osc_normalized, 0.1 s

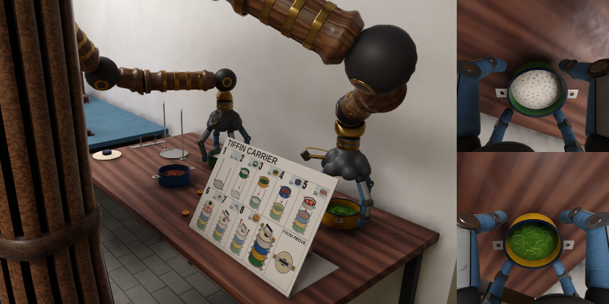R 521 -491 40, 0 0 -100, 87 -48 0, 133, tips 0 -77 179, 76 0 179, 0 76 179, -76 0 179. L 691 22 39, 0 1 -100, -82 57 1, 133, tips 0 77 179, 76 0 179, 0 -76 179, -76 0 179. Base. Camera -524 -821 581, 78 53 -34, 56 -83 0

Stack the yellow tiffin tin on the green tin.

[0.000, 0.000, 0.000, 0.000, 0.000, 0.000, -0.36, 0.000, 0.000, 0.000, 0.000, 0.000, 0.000, 0.000, 0.000, 0.000, 0.000, 0.000, 0.000, -0.005, 0.018, 0.001, 0.001, 0.001, -0.014, -0.37, 0.000, 0.000, 0.000, 0.000, 0.000, 0.000, 0.000, 0.000, 0.000, 0.000, 0.000, 0.000, 0.000, 0.000, 0.000]
